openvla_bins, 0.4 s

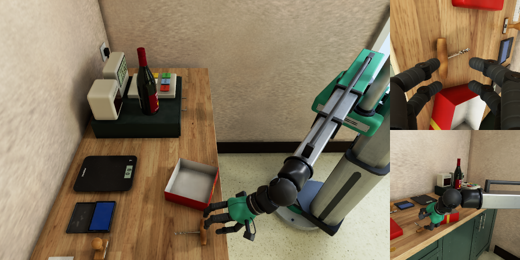R 57 291 754, -71 52 48, -71 -49 -51, 38, tips 18 -27 147, 18 27 147, -18 27 147, -18 -27 147. Camera 811, 1 -71 -70

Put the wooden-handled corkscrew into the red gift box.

122 135 133 128 137 119 51 128 134 126 128 121 127 128 121 126 128 135 126
